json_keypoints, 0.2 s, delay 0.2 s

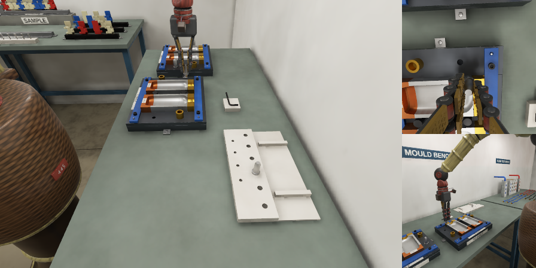R 493 475 117, 0 -1 -100, 99 11 -1, 14. Camera 629 -333 481, -7 74 -67, 100 9 -1
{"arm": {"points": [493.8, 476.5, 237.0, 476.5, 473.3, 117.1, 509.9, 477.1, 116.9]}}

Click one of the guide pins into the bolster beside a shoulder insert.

{"arm": {"points": [474.8, 500.3, 215.7, 463.7, 498.9, 95.8, 483.5, 501.2, 95.6]}}
